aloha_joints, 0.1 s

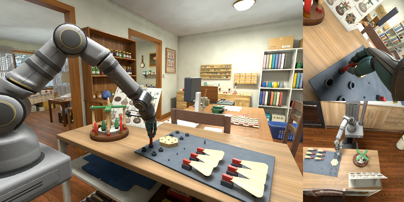R joints 28 34 -2 102 63 25 -91, 522 -180 907, 0 0 -100, 99 13 0, 7, tips 13 31 104, 20 51 105, 5 49 105. Torso joints 579. Base. Camera -78 -561 1190, 84 53 -16, 53 -85 0
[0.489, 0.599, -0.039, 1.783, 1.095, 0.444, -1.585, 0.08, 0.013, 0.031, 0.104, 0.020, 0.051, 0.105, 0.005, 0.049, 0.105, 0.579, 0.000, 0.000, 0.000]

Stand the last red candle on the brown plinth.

[0.489, 0.599, -0.039, 1.783, 1.096, 0.444, -1.585, 0.00, 0.014, 0.039, 0.101, 0.019, 0.046, 0.103, 0.005, 0.045, 0.103, 0.579, 0.000, 0.000, 0.000]
